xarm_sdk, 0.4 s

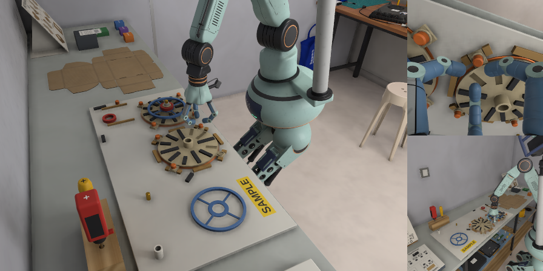R 332 160 50, 1 1 -100, 12 99 1, 29, tips 0 -23 133, 19 11 133, -19 11 132. Base. Camera 603 1040 678, -25 -76 -60, -95 32 0
arm.set_servo_cartesian([332.2, 160.0, 49.6, 179.4, 0.4, 172.9])
arm.set_gripper_position(171)
arm.move_thumb(0.0, -22.5, 132.7)
arm.move_index(19.4, 11.0, 132.6)
arm.move_middle(-19.1, 10.9, 132.3)
base.move(0.0, 0.0, 0.0)

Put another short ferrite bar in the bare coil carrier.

arm.set_servo_cartesian([422.2, 146.8, 67.7, 179.6, 0.0, 149.4])
arm.set_gripper_position(173)
arm.move_thumb(0.0, -21.9, 132.4)
arm.move_index(19.7, 11.1, 132.6)
arm.move_middle(-18.6, 10.6, 132.3)
base.move(-0.1, 0.1, 0.0)
